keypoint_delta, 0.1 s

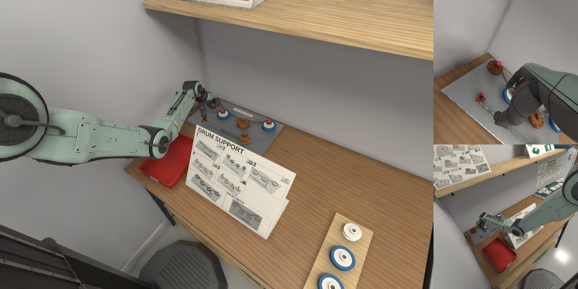R -121 757 889, 0 100 0, 47 0 88, 47, tips 20 12 147, 20 103 149, 8 52 90, -13 49 79. Base. Camera 855, -8 76 65, 99 10 0

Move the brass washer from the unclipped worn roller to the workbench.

R540497489506500512495500488t501510484i501490487m500500500r500500500 B500500500
